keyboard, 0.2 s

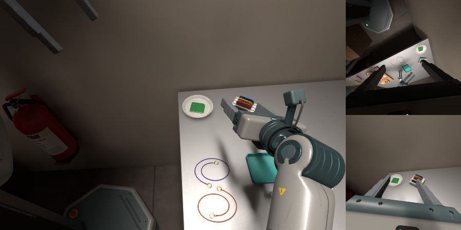R 157 417 358, -10 48 87, 96 26 -4, 92. L -237 197 422, 41 91 -12, 33 -3 94, 128. Camera 641, -7 78 63, 100 9 0

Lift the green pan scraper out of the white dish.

R> a12 f16 w37 k8 q1 j2 x10
